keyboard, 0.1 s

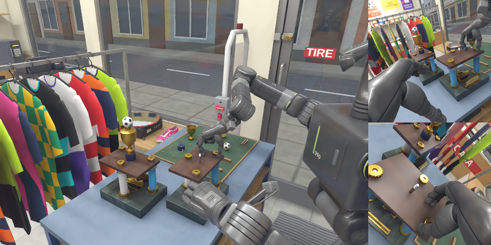R 104 505 846, 1 100 1, -94 0 35, 44, tips 15 14 125, 23 74 126, 6 73 126, -10 40 66, -21 39 59. L 73 468 519, 8 82 56, 66 38 -65, 96, tips 15 12 123, 21 -106 124, 4 -106 125, -13 -107 122, -28 -104 102. Base. Camera 1606, 0 40 91, 100 0 0

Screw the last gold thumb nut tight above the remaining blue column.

R> a3 w5 x9 thumb 0 1 0
